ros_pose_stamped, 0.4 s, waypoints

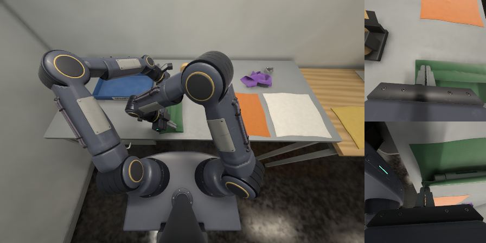R 300 45 916, 0 -60 -80, 100 -1 0, 2. L 534 43 917, 0 -59 -81, -100 1 0, 2. Base. Head 0 63. Camera 36 1 1489, 45 0 -89, 0 -100 0
right_pose: {position: {x: 0.3002, y: 0.0453, z: 0.9164}, orientation: {x: 0.674, y: 0.669, z: -0.223, w: 0.221}}
right_gripper: {position: 0.0019}
left_pose: {position: {x: 0.5341, y: 0.0433, z: 0.9166}, orientation: {x: 0.670, y: -0.674, z: 0.220, w: 0.221}}
left_gripper: {position: 0.0020}
base: {forward: 0.0000, left: 0.0000, turn_left: 0.000}
head: {pan: -0.002, tilt: 1.100}

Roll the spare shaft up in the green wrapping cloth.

right_pose: {position: {x: 0.3004, y: 0.0416, z: 0.8842}, orientation: {x: 0.656, y: 0.651, z: -0.270, w: 0.269}}
right_gripper: {position: 0.0000}
left_pose: {position: {x: 0.5342, y: 0.0397, z: 0.8840}, orientation: {x: 0.653, y: -0.656, z: 0.266, w: 0.270}}
left_gripper: {position: 0.0000}
base: {forward: 0.0001, left: 0.0000, turn_left: 0.000}
